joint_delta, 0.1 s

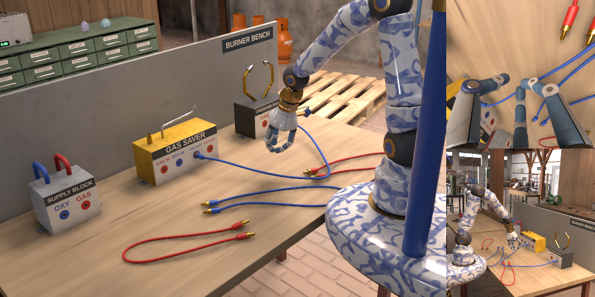R joints 25 11 31 129 -11 25 -126, 468 36 97, 29 5 -95, -73 65 -19, 15, tips 0 -30 146, 8 4 147, -8 4 147. Torso joints 488. Base. Camera -431 975 743, 70 -57 -44, -65 -75 -6

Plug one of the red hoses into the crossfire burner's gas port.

R590499533493550596311499t500500500i500500500m500500500 B500500500
